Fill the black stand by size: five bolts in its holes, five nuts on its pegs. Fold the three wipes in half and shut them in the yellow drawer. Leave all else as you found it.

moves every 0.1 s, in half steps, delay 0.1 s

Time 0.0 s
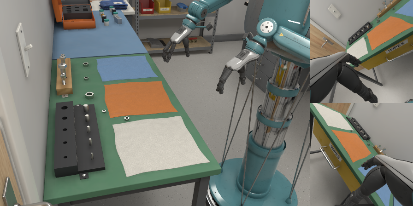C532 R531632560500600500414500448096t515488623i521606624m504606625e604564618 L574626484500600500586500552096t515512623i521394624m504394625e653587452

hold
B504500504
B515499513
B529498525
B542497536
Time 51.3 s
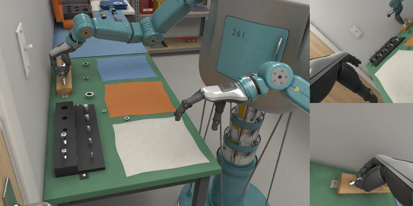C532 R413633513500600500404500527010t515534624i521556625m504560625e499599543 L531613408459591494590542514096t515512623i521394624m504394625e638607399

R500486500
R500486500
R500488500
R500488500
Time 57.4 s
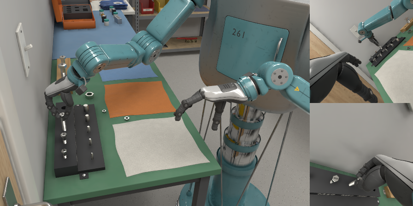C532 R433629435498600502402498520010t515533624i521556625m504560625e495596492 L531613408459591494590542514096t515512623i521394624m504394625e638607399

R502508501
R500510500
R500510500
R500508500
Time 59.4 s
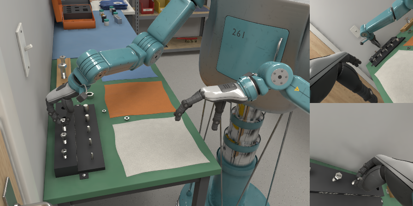C532 R433635435498600502402498520009t515534624i522555625m504560625e496597492 L531613408459591494590542514096t515512623i521394624m504394625e638607399

hold
Rt501511496i499493497m501496498
Rt500504499i499497499m500498499
Rt500499500i500501500m500501500
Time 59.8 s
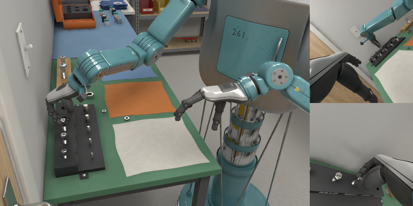C532 R433635435498600502402498520010t515533624i522555625m504560625e496597492 L531613408459591494590542514096t515512623i521394624m504394625e638607399

Rt500499500
Rt500499500i500502500m500502500
Rt500498500i500502500m500503500
Rt500495500i500507500m500506500
Rt500493500i500511500m500508500
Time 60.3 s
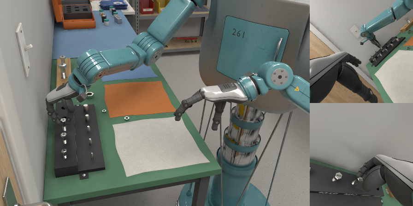C532 R433635435498600502402498520015t515531624i522558625m503563625e496597492 L531613408459591494590542514096t515512623i521394624m504394625e638607399

Rm501506500
hold
hold
hold
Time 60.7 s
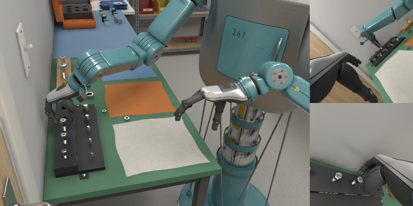C532 R433635435498600502402498520030t515524624i522569625m504569625e496597492 L531613408459591494590542514096t515512623i521394624m504394625e638607399

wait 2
R501482498
R502464501i499501501
R503454506
R506454515
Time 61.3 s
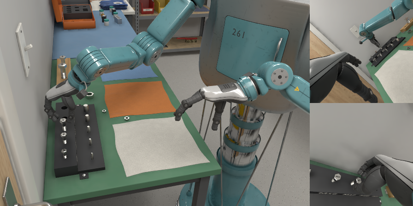C532 R433629436498600502402498520030t515524624i521570626m504570625e495596492 L531613408459591494590542514096t515512623i521394624m504394625e638607399

R508452530
R509454546
R507466557
R504480562
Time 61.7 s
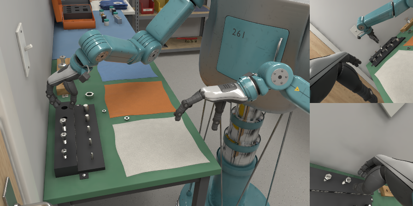C532 R435620444498600501402497520031t515524624i521570626m504570625e494598498 L531613408459591494590542514096t515512623i521394624m504394625e638607399

R500490566
R493494570t500499500i500501500m500501501
R488496574499500497500
R487498580i500501499m500501500
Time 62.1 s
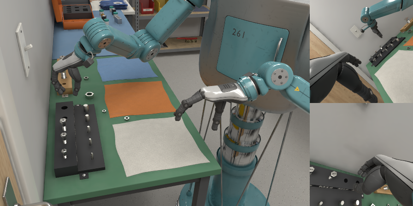C532 R434618457498600501402498520031t515524624i521570626m504570625e494600510 L531613408459591494590542514096t515512623i521394624m504394625e638607399

R483498587t500499500e497500574
R480498589498500499500t500498500i500501500m500501500
R476498592
R475498594499500497500i500501500m500501500
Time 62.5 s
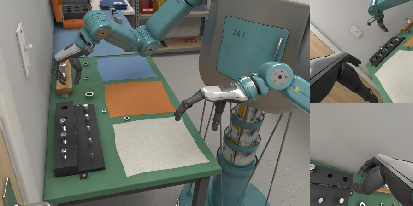C532 R431618474499600500402499520034t515522624i521571625m504571625e494600526 L531613408459591494590542514096t515512623i521394624m504394625e638607399

R473498593m500501500
R473500593
R473500593
R473500593
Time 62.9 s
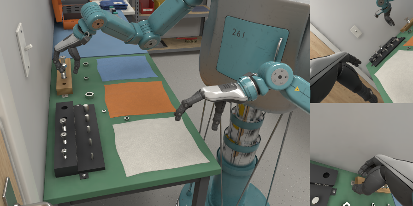C532 R425618494500600500402500520035t515522624i521572625m504572625e496598539 L531613408459591494590542514096t515512623i521394624m504394625e638607399

R472500594500502500500
R474502595500504500500
R474500595500506500500
R472502594
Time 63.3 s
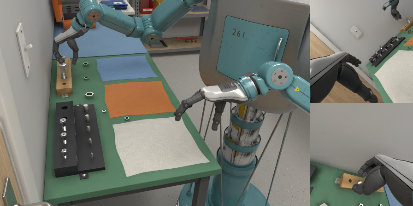C532 R420618514500600499402501522035t515522624i521572625m504572625e500596549 L531613408459591494590542514096t515512623i521394624m504394625e638607399

R472502590502504501500
R473502586502506501500
R474500579
R472502574500504500500e499482522
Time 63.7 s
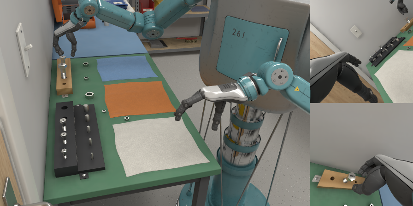C532 R414618532500600500403500525035t515522624i521572625m504572625e501593554 L531613408459591494590542514096t515512623i521394624m504394625e638607399

R473502565e495480520
R475504557
R477504549502502501500
R478508543
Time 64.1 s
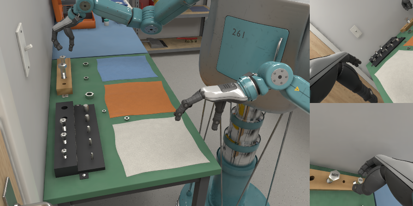C532 R409619545501600499403501526035t515522624i521572625m504572625e500590557 L531613408459591494590542514096t515512623i521394624m504394625e638607399

R479520534
R481536526
R482546520
R484544516
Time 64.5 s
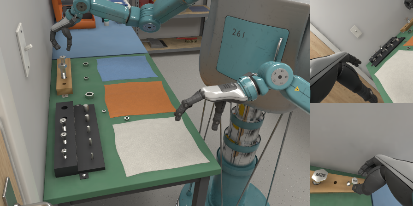C532 R404624552501600500404501527035t515522624i521572625m504572625e498589557 L531613408459591494590542514096t515512623i521394624m504394625e638607399

R491526509
R496510503
hold
hold
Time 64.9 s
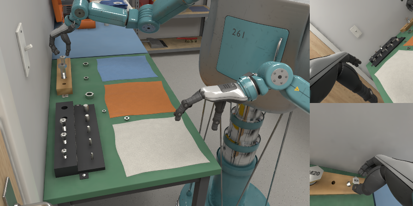C532 R403629554500600500404500527035t515522624i521572625m504572625e498589556 L531613408459591494590542514096t515512623i521394624m504394625e638607399

hold
R500502500
R500504500
R500508500
R500512500
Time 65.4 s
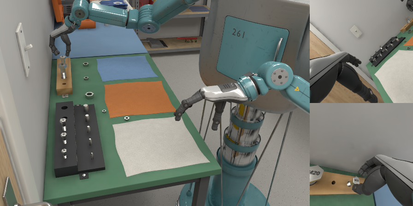C532 R402630554500600500404500527035t515522624i521572625m504572625e498589556 L531613408459591494590542514096t515512623i521394624m504394625e638607399

R500512500
R500512500
R500512500
R500512500
